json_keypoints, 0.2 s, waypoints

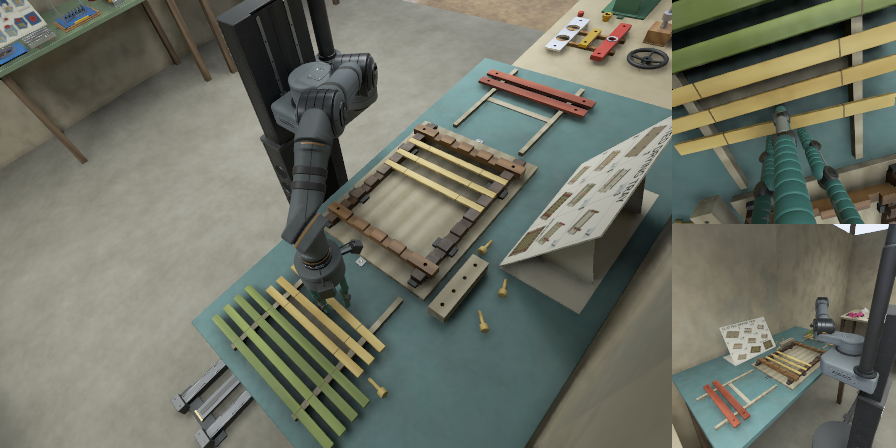R 482 -393 14, 1 0 -100, -89 -45 -1, 42. Base. Camera 898 -584 869, -53 33 -78, 70 69 -18
{"arm": {"points": [481.2, -392.5, 134.5, 509.8, -378.6, 14.7, 454.6, -406.5, 14.2]}, "base": [0.0, 0.0, 0.000]}

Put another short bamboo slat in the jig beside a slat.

{"arm": {"points": [481.2, -392.6, 134.5, 499.9, -383.7, 14.6, 464.4, -401.7, 14.3]}, "base": [0.0, -0.1, 0.000]}
